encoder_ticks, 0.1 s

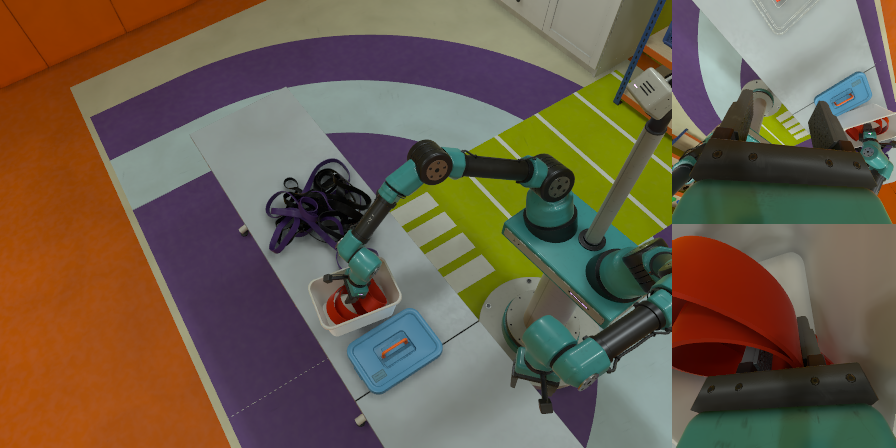R joints 13 51 76 140 -32 33, 766 -337 88, 36 -11 -93, -33 -95 -1, 32. L joints -4 25 65 152 -85 43, 640 273 495, 11 14 -98, 63 -78 -4, 70. Camera 1119 397 1805, -24 -49 -84, -82 57 -10
2194,2626,2908,3646,1686,2419,32,1998,2335,2793,3774,1077,2541,70

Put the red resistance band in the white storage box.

2193,2626,2909,3640,1688,2425,68,1998,2335,2793,3774,1077,2541,70
